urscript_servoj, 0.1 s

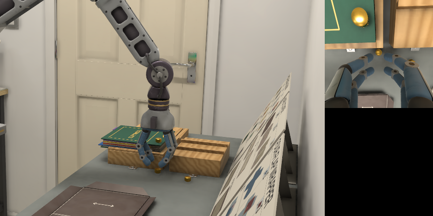R joints 75 48 96 0 36 15, 415 -573 866, 0 0 -100, 1 -100 0, 22, tips 18 -19 147, 18 19 146, -18 19 147, -18 -19 147. Torso joints 461. Camera -889 -939 1304, 94 26 -21, 27 -96 4
servoj([1.3017, 0.8307, 1.6787, -0.0029, 0.6348, 0.2634])
rq_move(211)
set_thumb([0.018, -0.019, 0.147])
set_index([0.018, 0.019, 0.146])
set_middle([-0.018, 0.019, 0.147])
set_ring([-0.018, -0.019, 0.147])
set_torso([0.461])

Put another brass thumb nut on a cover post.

servoj([1.3017, 0.8483, 1.6767, -0.0029, 0.6194, 0.2642])
rq_move(199)
set_thumb([0.018, -0.022, 0.147])
set_index([0.018, 0.022, 0.146])
set_middle([-0.018, 0.022, 0.147])
set_ring([-0.018, -0.022, 0.147])
